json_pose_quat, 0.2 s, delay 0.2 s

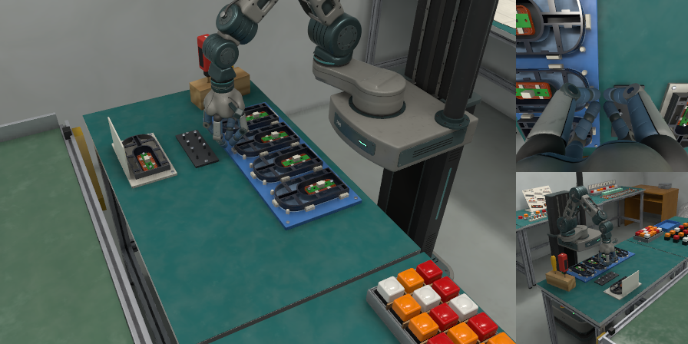R 467 -132 865, 0 1 -100, 68 -73 -1, 15, tips 0 -17 157, 17 0 157, 0 17 157, -17 0 157. Base. Camera 936 941 1675, -37 -69 -62, -88 47 -1
{"arm": {"position": [0.467, -0.132, 0.865], "rotation": [0.004, -0.931, -0.365, 0.000], "gripper": 0.015, "thumb": [0.000, -0.017, 0.157], "index": [0.017, 0.000, 0.157], "middle": [0.000, 0.017, 0.157], "ring": [-0.017, 0.000, 0.157]}, "base": [0.000, 0.000, 0.000]}

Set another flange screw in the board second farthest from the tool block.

{"arm": {"position": [0.506, -0.190, 0.854], "rotation": [0.001, -0.931, -0.365, -0.002], "index": [0.016, 0.000, 0.157]}}
